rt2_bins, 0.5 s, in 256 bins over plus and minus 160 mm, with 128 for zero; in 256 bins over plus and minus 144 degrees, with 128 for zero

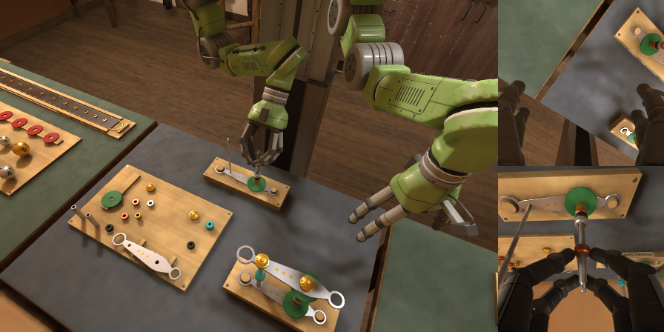R 346 71 1007, 58 0 -82, 1 100 0, 16, tips 18 -14 147, 18 17 146, -18 5 146, -18 -7 146. L 422 395 1081, 0 0 -100, 59 -81 0, 126, tips 18 74 147, 18 -74 147, -18 -74 147, -18 74 147. Base. Camera 768 258 1540, -57 -28 -77, -45 89 1

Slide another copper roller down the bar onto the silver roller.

0 128 128 99 128 128 128 254 128 126 128 128 131 129 128 130 129 128 126 129 128 128 128 128 128 128 0 128 128 128 128 128 128 128 128 128 128 128 128 128 128 128
